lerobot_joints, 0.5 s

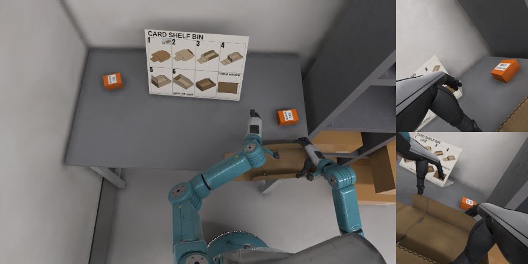R joints 20 13 -16 114 21 -79 28, 498 -123 65, 2 35 -94, 100 4 4, 96, tips 16 -24 116, 21 117 117, 5 118 117. L joints 50 16 -56 94 -1 -72 62, 604 56 93, 33 -6 -94, -94 -4 -33, 96, tips 15 12 123, 21 -106 124, 4 -106 125. Torso joints 315. Base. Camera 141 238 1167, 37 4 -93, 9 -100 -1
{"right_j1.pos": 20.2, "right_j2.pos": 13.0, "right_j3.pos": -15.9, "right_j4.pos": 113.9, "right_j5.pos": 21.1, "right_j6.pos": -78.8, "right_j7.pos": 28.1, "right_grip.pos": 100, "right_thumb_x.pos": 16.4, "right_thumb_y.pos": -24.4, "right_thumb_z.pos": 115.8, "right_index_x.pos": 21.4, "right_index_y.pos": 116.6, "right_index_z.pos": 117.0, "right_middle_x.pos": 4.6, "right_middle_y.pos": 118.3, "right_middle_z.pos": 117.2, "left_j1.pos": 50.3, "left_j2.pos": 15.9, "left_j3.pos": -56.4, "left_j4.pos": 93.6, "left_j5.pos": -1.3, "left_j6.pos": -72.3, "left_j7.pos": 62.1, "left_grip.pos": 100, "left_thumb_x.pos": 15.3, "left_thumb_y.pos": 12.2, "left_thumb_z.pos": 123.0, "left_index_x.pos": 21.2, "left_index_y.pos": -106.3, "left_index_z.pos": 124.0, "left_middle_x.pos": 3.9, "left_middle_y.pos": -106.4, "left_middle_z.pos": 125.1, "t1.pos": 315.0, "forward.pos": 0.0, "left.pos": 0.0, "turn_left.pos": 0.0}

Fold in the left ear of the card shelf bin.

{"right_j1.pos": 19.5, "right_j2.pos": 13.0, "right_j3.pos": -16.0, "right_j4.pos": 113.4, "right_j5.pos": 20.6, "right_j6.pos": -77.3, "right_j7.pos": 27.8, "right_grip.pos": 100, "right_thumb_x.pos": 14.6, "right_thumb_y.pos": -0.1, "right_thumb_z.pos": 123.8, "right_index_x.pos": 20.4, "right_index_y.pos": 97.5, "right_index_z.pos": 122.9, "right_middle_x.pos": 4.6, "right_middle_y.pos": 107.8, "right_middle_z.pos": 119.6, "left_j1.pos": 45.8, "left_j2.pos": 19.8, "left_j3.pos": -58.9, "left_j4.pos": 102.5, "left_j5.pos": -0.4, "left_j6.pos": -69.1, "left_j7.pos": 63.9, "left_grip.pos": 100, "left_thumb_x.pos": 15.4, "left_thumb_y.pos": 11.9, "left_thumb_z.pos": 122.6, "left_index_x.pos": 21.1, "left_index_y.pos": -106.3, "left_index_z.pos": 124.1, "left_middle_x.pos": 4.0, "left_middle_y.pos": -106.6, "left_middle_z.pos": 125.1, "t1.pos": 314.7, "forward.pos": -0.1, "left.pos": 0.1, "turn_left.pos": 0.0}
